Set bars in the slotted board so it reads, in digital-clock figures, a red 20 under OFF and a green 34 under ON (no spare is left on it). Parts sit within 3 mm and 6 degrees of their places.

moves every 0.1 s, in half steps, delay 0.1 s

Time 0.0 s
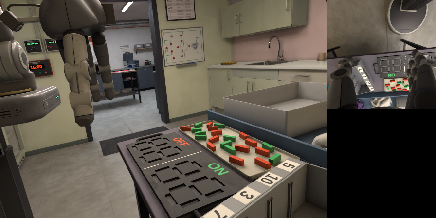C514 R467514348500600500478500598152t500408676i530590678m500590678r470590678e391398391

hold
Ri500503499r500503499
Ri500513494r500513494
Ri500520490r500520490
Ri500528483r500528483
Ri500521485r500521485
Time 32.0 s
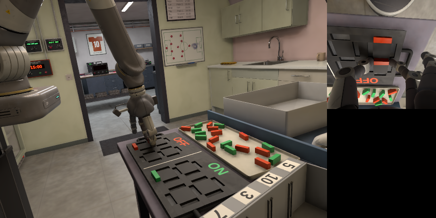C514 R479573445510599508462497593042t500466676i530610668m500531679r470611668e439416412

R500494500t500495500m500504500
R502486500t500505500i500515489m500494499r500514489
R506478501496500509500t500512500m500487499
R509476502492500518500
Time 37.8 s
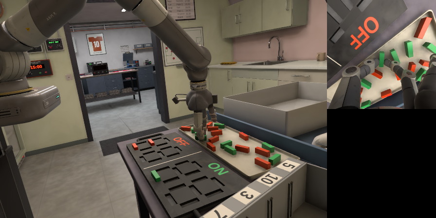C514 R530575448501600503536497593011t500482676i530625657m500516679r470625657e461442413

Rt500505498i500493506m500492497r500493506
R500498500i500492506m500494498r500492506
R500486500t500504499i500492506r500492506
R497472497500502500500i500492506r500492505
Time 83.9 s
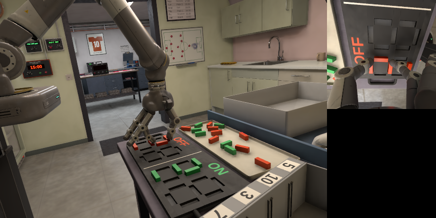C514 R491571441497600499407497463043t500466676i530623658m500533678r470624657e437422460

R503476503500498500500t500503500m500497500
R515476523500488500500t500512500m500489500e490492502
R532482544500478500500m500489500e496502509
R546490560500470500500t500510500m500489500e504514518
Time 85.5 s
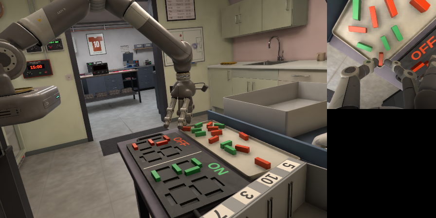C514 R518570477498600497451496413014t500480676i530624657m500518678r470625657e444437470

hold
R500500498
hold
R500502500
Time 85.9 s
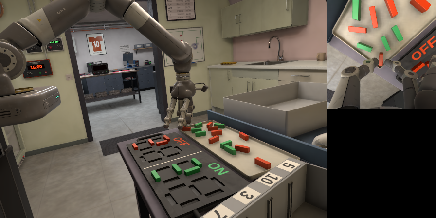C514 R518570477498600497450497413016t500480676i530625657m500519678r470625657e444437470

R500516500
R500532500
R500530500
R502516500t500503500m500497500
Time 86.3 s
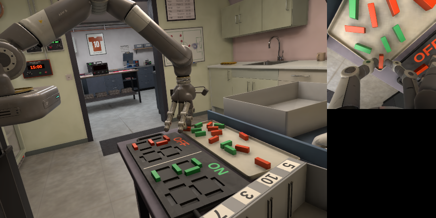C514 R518574477498600497450496413016t500480676i530625657m500519678r470625657e446439470

R500504500500502498500t500505500m500496500
R500498500m500496500
R500498500500500500500t500501500m500499500
Rt500502499i500498502m500495498r500498502
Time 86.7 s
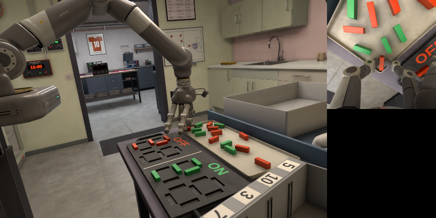C514 R518575477499600497450497414011t500483676i530625657m500517678r470625657e446440471

Rt500503498i500493506m500494497r500494505
Rt500504498i500493506m500493497r500492506
R500498500i500492506m500494498r500493506
R500488500i500492506m500495499r500492506
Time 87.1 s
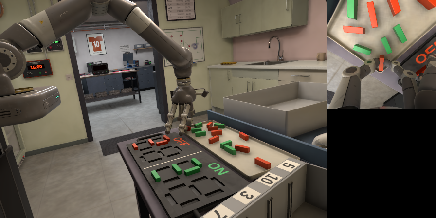C514 R518575477498600497450497414010t500483676i530619662m500516677r470618662e446440470

R498476498500498500500t500503499i500492506r500492506
R489462494500490500500i500493505r500497502
R477452487500480500500r500498501
R458458477500470500500i500498501
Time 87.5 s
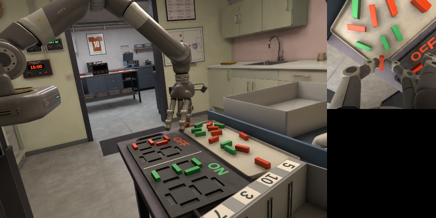C514 R516569476499600497455497411010t500483675i530610669m500516678r470612667e444437469

R442472468500466500500r500498501
R432486462498466500500i500501499
R430496460498464502500
R430500462500464502500
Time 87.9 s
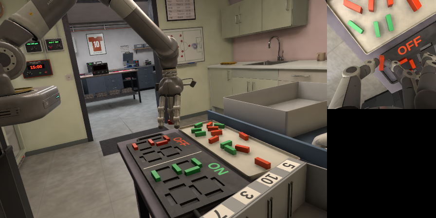C514 R503564469500600497479497402010t500483675i530609669m500516678r470610668e436424464

R432500460500466502500
R430500460498466502500
R430500460498464500500
R430502462500464500500
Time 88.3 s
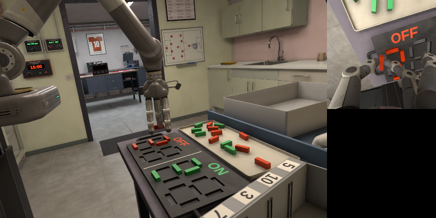C514 R488564460501600497507496400010t500483675i530609668m500516678r470610668e431416456

R432504462500466502500
R441510466500470502500
R453518473498474502500
R470522484498484502500
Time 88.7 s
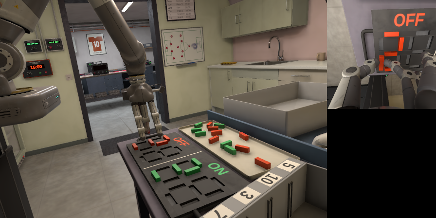C514 R474566452501600497532497405010t500483675i530609668m500516678r470610668e426410449

R486522493500494502500
R495514497500498500500
R500506498
hold
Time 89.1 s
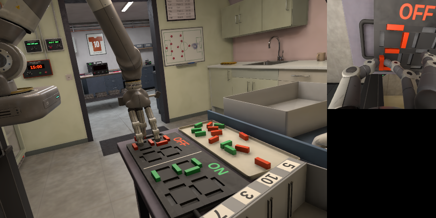C514 R471569450501600497537497407010t500483675i530609668m500516678r470610668e428411448

hold
hold
R500500500
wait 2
R502508502496498499500
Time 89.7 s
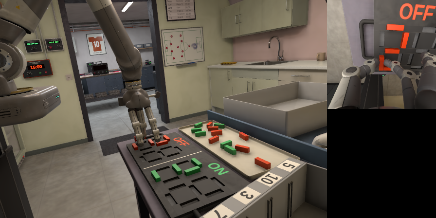C514 R471570450501600497537496407010t500483675i530609668m500516678r470610668e429411448

R503516503491498496500
R501516506
R500510502t500502500i500501500m500496499
R500508498t500501500m500499500
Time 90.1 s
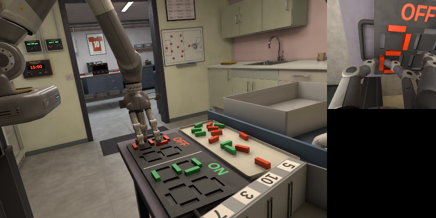C514 R471572451503600493538492408010t500483676i530609668m500516678r470610668e429413453

R500506500t500499500i500499500m500501500
Rt500498500m500502500
R498498498t500497500m500503500
R494482493504500501500
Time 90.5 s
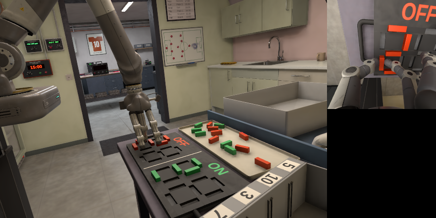C514 R471573451503600493538492408013t500482676i530608669m500518678r470610668e430414454

R490468490509500502500i500504498r500503498
R492476492507502503500t500498500i500509494r500509494
R497492497i500510493r500511492
Ri500510492r500510492
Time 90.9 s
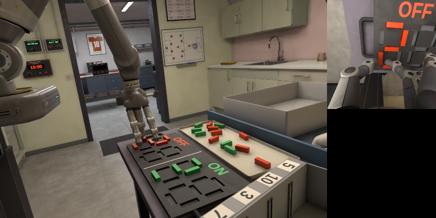C514 R470569449502600497537496407017t500479676i530614665m500519679r470616665e427410448

Ri500508494
R498500498500492500500t500499500m500501500r500504496
R500500500500456502500i500502498
R500500500499418504500t500499500e511498467
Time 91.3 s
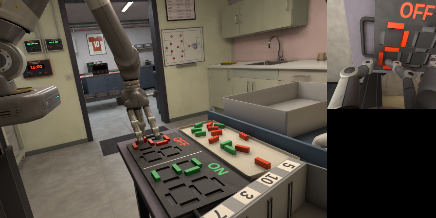C514 R469569450502600497544496410019t500478676i530624657m500520679r470623658e427410447

R500500500499402504500i500501499r500501499
R500500500498400502500
R500500500498398502500
R500500500499400504500
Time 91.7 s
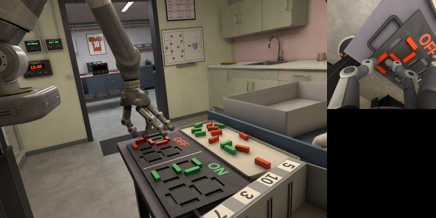C514 R470569450502600497593497465020t500477676i530625656m500520679r470624657e430410441

R500500498499400504500
R500502498501406504500
R498508500504444499500
R498516500509482496500
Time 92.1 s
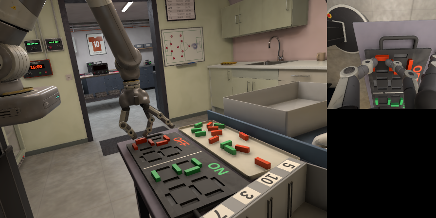C514 R470569450502600497594499535020t500477676i530625657m500520679r470624657e432410433

R496518499m500501500
R493520497m500503501
R496520499m500506503
R498518500m500507504
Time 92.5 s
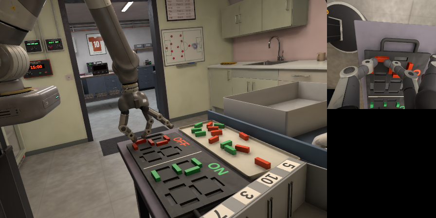C514 R469572450504600501592496538016t500478676i530625657m500517676r470624657e434411431

R500514500m500507504
R502512502t500495500m500513504
R502502502t500485500m500524504
R502494502t500484500m500527504
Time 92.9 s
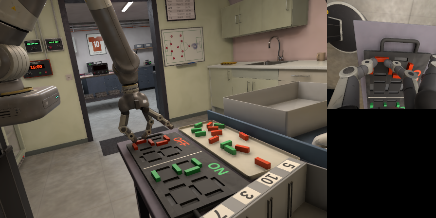C514 R469572450504600501592496538018t500476676i530625657m500517676r470624657e434411431

R500494500t500488500m500525503
Rt500497500m500503500
R500498500t500501500m500493499
Rm500491499
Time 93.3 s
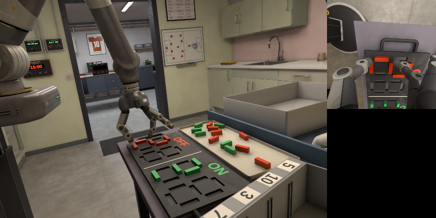C514 R469571450503600501593497538055t500463676i530625657m500541679r470624657e433411431

Rt500502500m500494499
hold
R500492500
R502480500
